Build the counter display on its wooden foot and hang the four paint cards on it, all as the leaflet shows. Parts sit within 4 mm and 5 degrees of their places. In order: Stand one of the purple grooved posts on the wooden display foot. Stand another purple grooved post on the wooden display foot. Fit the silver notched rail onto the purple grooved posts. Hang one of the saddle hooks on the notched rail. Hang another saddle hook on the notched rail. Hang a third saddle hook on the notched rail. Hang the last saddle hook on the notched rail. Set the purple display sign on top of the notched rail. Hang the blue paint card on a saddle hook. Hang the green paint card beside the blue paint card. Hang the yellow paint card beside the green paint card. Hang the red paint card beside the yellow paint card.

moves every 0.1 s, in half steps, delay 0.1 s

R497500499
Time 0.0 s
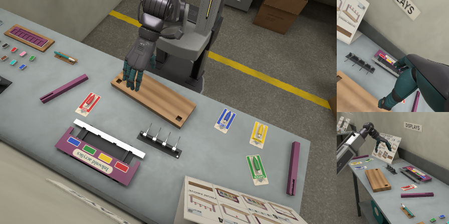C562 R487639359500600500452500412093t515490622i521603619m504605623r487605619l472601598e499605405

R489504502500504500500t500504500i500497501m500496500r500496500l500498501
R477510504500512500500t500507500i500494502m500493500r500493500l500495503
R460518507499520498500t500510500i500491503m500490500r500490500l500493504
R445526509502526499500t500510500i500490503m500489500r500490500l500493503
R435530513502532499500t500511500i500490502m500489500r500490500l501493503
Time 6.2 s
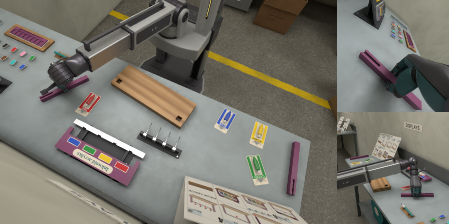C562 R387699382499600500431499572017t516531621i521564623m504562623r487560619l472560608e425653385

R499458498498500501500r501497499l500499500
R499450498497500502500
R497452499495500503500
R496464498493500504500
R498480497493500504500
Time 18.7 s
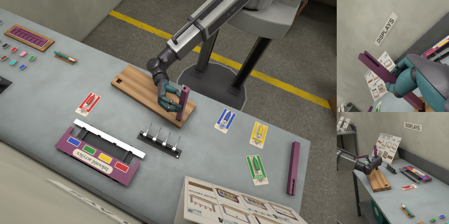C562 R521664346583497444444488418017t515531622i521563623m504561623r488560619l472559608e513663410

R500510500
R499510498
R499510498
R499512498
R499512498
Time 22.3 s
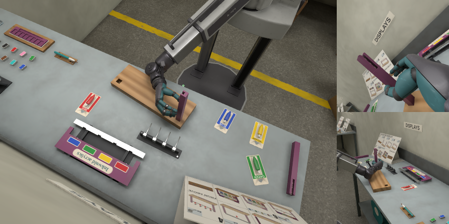C562 R518672348583497444444488418036t516522622i521573623m504573623r487574619l473575608e510669412

R452488494498488520500
R467482476498482527500t499499500i500501500m500501500l500501500
R479478466498480532500
R488476461498480532500i500501500
R496474458498480532500
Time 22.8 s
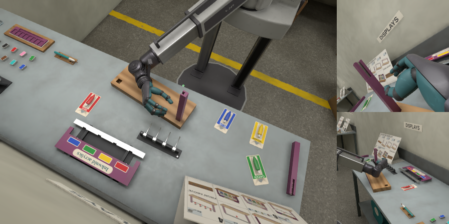C562 R508669346589514456460476412037t515521622i521573623m504574623r487574619l473576607e493663405

R502476457498480532500
R508476455497480530500
R517474455497480530500
R526474454497480530500
R536476455497480530500
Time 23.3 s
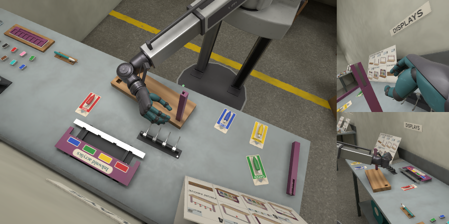C562 R509663335588540473486466407038t515521622i521574623m504574623r487574619l473576607e487649388

R549478457497480530500
R561480459497480530500
R576484459497478530500
R587486462497478530500
R596492466498478527500
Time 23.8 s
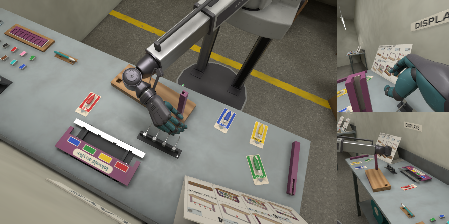C562 R524658324577563488515464408038t515521622i521574623m504574623r487574619l473576607e496635371

R601498470498478527500
R605504472497480525500
R605508477495480524500
R604512480494480522500
R604514482493480520500
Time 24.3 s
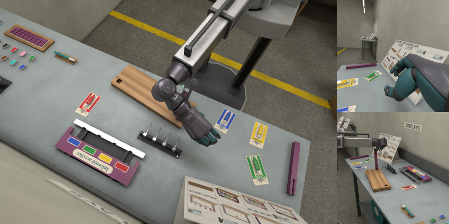C562 R554659315558582501545469416038t515521622i521574623m504574623r487574619l473576607e526626356

R603518481493480520500
R603522481495480519500
R601526477495480519500
R600528475492480519500
R598530474491480517500
